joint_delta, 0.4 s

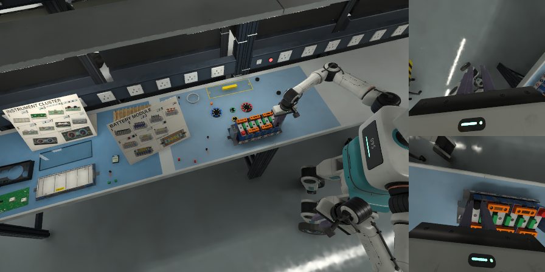R joints 78 48 -80 99 -98 91 -67, 476 -240 865, 1 1 -100, 88 47 1, 20. L joints 105 75 -73 119 110 -115 111, 334 342 1064, 0 0 -100, 88 -48 0, 22. Torso joints 336. Base. Camera 732 549 2004, 13 -47 -87, -98 -21 -3

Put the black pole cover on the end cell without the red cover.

R493499497499494493499510 L500499500500500500500500 B500500500
